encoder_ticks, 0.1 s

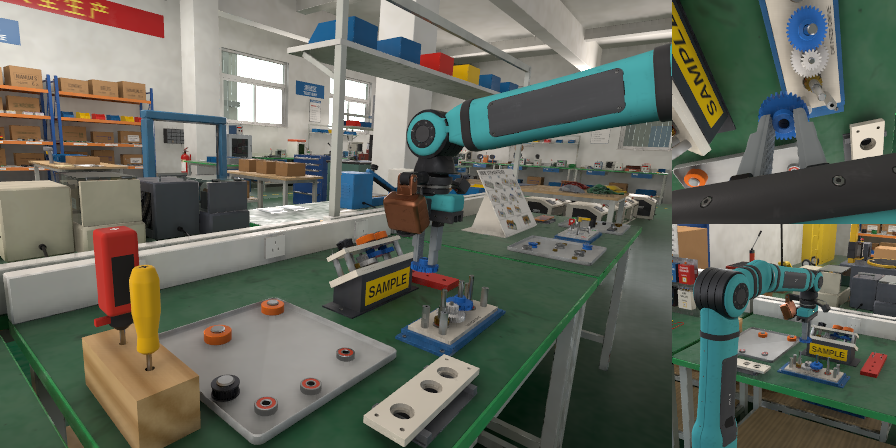R joints 23 0 102 1 78 -93, 607 -229 143, 0 1 -100, -94 34 0, 21. Camera 500 513 340, 36 -91 -19, -93 -37 4
2310,2046,3206,2054,2939,990,21

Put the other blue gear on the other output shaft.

2377,2029,3223,2048,2941,925,0
